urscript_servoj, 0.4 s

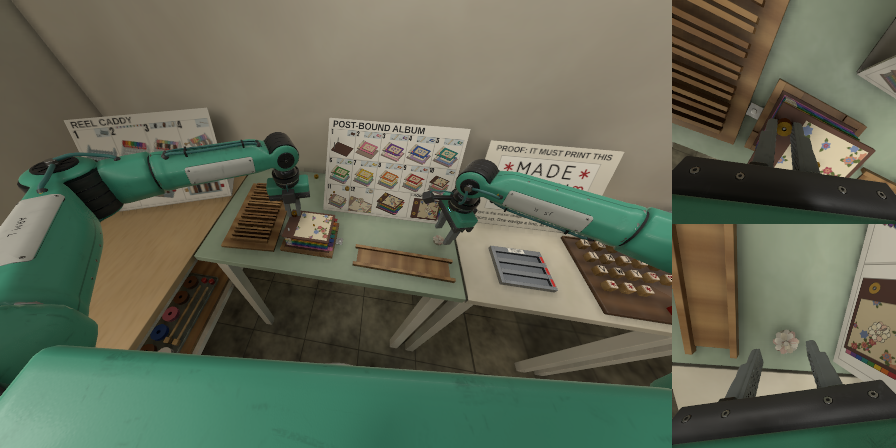R joints 76 55 -88 105 -101 83 -48, 564 -296 852, 1 0 -100, 99 15 1, 52. L joints 83 38 -91 99 84 -85 -107, 596 162 884, 0 0 -100, 21 -98 0, 17. Torso joints 606. Camera 133 4 1393, 64 4 -77, 6 -100 0
servoj([1.3292, 0.9590, -1.5291, 1.8325, -1.7571, 1.4502, -0.8410]) # right
rq_move(135) # right
servoj([1.4510, 0.6546, -1.5944, 1.7198, 1.4622, -1.4844, -1.8627]) # left
rq_move(216) # left
set_torso([0.606])

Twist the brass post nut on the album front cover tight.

servoj([1.4513, 0.6551, -1.5945, 1.7190, 1.4635, -1.4854, -1.8842]) # left
rq_move(190) # left
